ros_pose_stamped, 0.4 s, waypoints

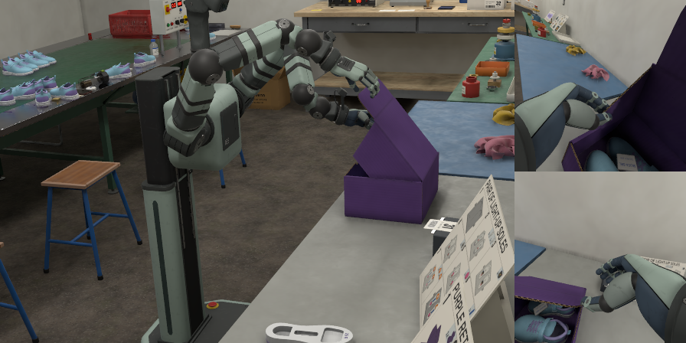R 593 -159 379, 25 49 -84, 93 -37 7, 47, tips 12 10 104, 17 69 106, 4 70 105, -11 70 102. L 590 102 194, 85 -37 -37, -35 -93 11, 0, tips 13 -33 104, 20 -44 105, 6 -44 105, -8 -36 47. Base. Camera 959 -2017 843, -33 88 -34, 94 33 -6
right_pose: {position: {x: 0.5929, y: -0.1585, z: 0.3792}, orientation: {x: -0.787, y: -0.547, z: -0.253, w: 0.133}}
right_gripper: {position: 0.0472}
right_thumb: {thumb_x: 0.0125, thumb_y: 0.0095, thumb_z: 0.1044}
right_index: {index_x: 0.0172, index_y: 0.0691, index_z: 0.1056}
right_middle: {middle_x: 0.0036, middle_y: 0.0696, middle_z: 0.1052}
right_ring: {ring_x: -0.0108, ring_y: 0.0698, ring_z: 0.1019}
left_pose: {position: {x: 0.5901, y: 0.1018, z: 0.1935}, orientation: {x: 0.818, y: -0.118, z: 0.543, w: 0.148}}
left_gripper: {position: 0.0000}
left_thumb: {thumb_x: 0.0126, thumb_y: -0.0330, thumb_z: 0.1042}
left_index: {index_x: 0.0200, index_y: -0.0441, index_z: 0.1050}
left_middle: {middle_x: 0.0063, middle_y: -0.0445, middle_z: 0.1048}
left_ring: {ring_x: -0.0082, ring_y: -0.0363, ring_z: 0.0469}
base: {forward: 0.0000, left: 0.0000, turn_left: 0.000}

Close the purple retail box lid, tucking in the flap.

right_pose: {position: {x: 0.6239, y: -0.0728, z: 0.3674}, orientation: {x: -0.742, y: -0.634, z: -0.193, w: 0.099}}
right_gripper: {position: 0.0475}
right_thumb: {thumb_x: 0.0126, thumb_y: 0.0099, thumb_z: 0.1044}
right_index: {index_x: 0.0172, index_y: 0.0688, index_z: 0.1056}
right_middle: {middle_x: 0.0037, middle_y: 0.0691, middle_z: 0.1052}
right_ring: {ring_x: -0.0108, ring_y: 0.0694, ring_z: 0.1019}
left_pose: {position: {x: 0.5905, y: 0.1019, z: 0.1931}, orientation: {x: 0.818, y: -0.119, z: 0.543, w: 0.148}}
left_thumb: {thumb_x: 0.0127, thumb_y: -0.0478, thumb_z: 0.0983}
left_index: {index_x: 0.0187, index_y: -0.0398, index_z: 0.1034}
left_middle: {middle_x: 0.0041, middle_y: -0.0363, middle_z: 0.1006}
left_ring: {ring_x: -0.0082, ring_y: -0.0363, ring_z: 0.0468}
